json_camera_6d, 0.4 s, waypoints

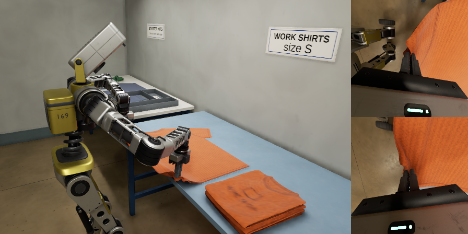R 10 273 1210, -10 95 30, 57 -19 80, 4. L -304 89 1523, -2 94 34, 92 -12 38, 4. Base. Camera 724, 2 -94 -34
{"right": {"position": [0.010, 0.273, 1.210], "rotation": [-0.817, -0.252, 0.518, 0.567, -0.190, 0.802], "gripper": 0.004}, "left": {"position": [-0.304, 0.089, 1.523], "rotation": [-0.397, -0.319, 0.861, 0.918, -0.122, 0.378], "gripper": 0.004}, "base": [0.000, 0.000, 0.000]}

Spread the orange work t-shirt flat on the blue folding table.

{"right": {"position": [0.023, 0.263, 1.214], "rotation": [-0.727, -0.285, 0.625, 0.672, -0.106, 0.733], "gripper": 0.001}, "left": {"position": [-0.268, 0.054, 1.532], "rotation": [-0.434, -0.318, 0.843, 0.901, -0.131, 0.415], "gripper": 0.001}, "base": [0.000, 0.000, 0.000]}
